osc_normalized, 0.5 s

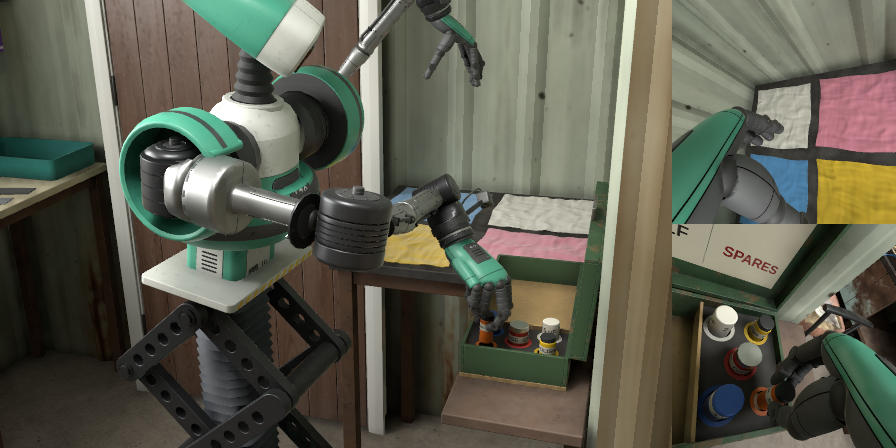R 438 59 873, 0 0 -100, 91 -42 -1, 14, tips 15 33 124, 24 62 125, 7 62 125, -11 42 56, -22 42 51. L 191 590 1172, -15 -13 -98, -76 -62 20, 96, tips 15 12 123, 21 -106 124, 4 -106 125, -13 -107 122, -28 -104 102. Base. Camera 770 -1115 1487, -43 83 -34, 89 45 -3

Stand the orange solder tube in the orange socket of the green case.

[0.007, -0.001, -0.039, 0.000, 0.000, 0.000, 1.00, 0.000, 0.000, 0.000, 0.000, 0.000, 0.000, 0.000, 0.000, 0.000, 0.000, 0.000, 0.000, 0.000, 0.000, 0.000, 0.000, 0.000, 0.000, 0.000, 0.000, 0.000, -1.00, 0.000, 0.000, 0.000, 0.000, 0.000, 0.000, 0.000, 0.000, 0.000, 0.000, 0.000, 0.000, 0.000, 0.000, 0.000, 0.000, 0.000, 0.000]
